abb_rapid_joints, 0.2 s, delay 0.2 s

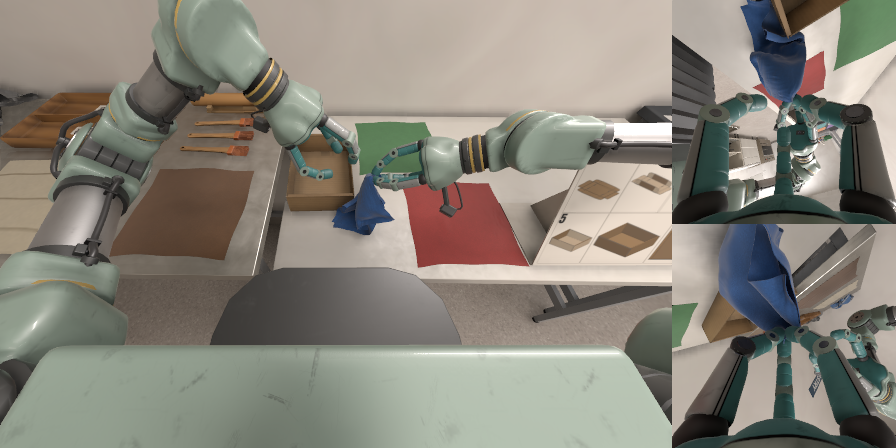R joints 111 60 -118 130 110 -22 -35, 430 -95 975, 25 80 -54, -26 60 76, 1, tips 0 -7 148, 8 5 149, -8 5 149. L joints 78 27 -52 119 -121 106 60, 421 -5 1030, 6 -59 -81, 100 9 2, 45, tips 0 31 147, 27 -15 146, -26 -15 147. Torso joints 290. Base. Head 0 57. Camera 96 -2 1312, 54 0 -84, 0 -100 0
T_ROB_R: MoveAbsJ [110.6,60.2,-118.3,130.5,109.8,-22.2,-35.0], vmax, fine, tool0;
T_ROB_R: g_MoveTo 0.9;
T_ROB_R: Set_thumb [0.0,-7.0,148.4];
T_ROB_R: Set_index [7.7,4.9,148.8];
T_ROB_R: Set_middle [-7.8,4.9,149.0];
T_ROB_L: MoveAbsJ [78.2,27.4,-51.6,119.1,-120.8,106.3,60.1], vmax, fine, tool0;
T_ROB_L: g_MoveTo 44.8;
T_ROB_L: Set_thumb [0.0,30.6,146.7];
T_ROB_L: Set_index [26.5,-15.1,146.2];
T_ROB_L: Set_middle [-25.9,-15.3,146.6];
Set_torso [290.5];
Set_base [0.0,0.0,0.0];
Set_head [-0.1,56.9];

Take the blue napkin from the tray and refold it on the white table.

T_ROB_R: g_MoveTo 13.0;
T_ROB_R: Set_thumb [0.0,11.0,138.6];
T_ROB_R: Set_index [-14.0,-8.3,134.0];
T_ROB_R: Set_middle [14.8,-8.4,134.0];
T_ROB_L: MoveAbsJ [79.6,31.6,-48.1,119.7,-115.3,105.5,50.4], vmax, fine, tool0;
T_ROB_L: g_MoveTo 45.9;
T_ROB_L: Set_thumb [0.0,31.1,146.7];
T_ROB_L: Set_index [27.3,-15.3,146.2];
T_ROB_L: Set_middle [-26.5,-15.8,146.5];
Set_base [-0.1,0.0,0.0];
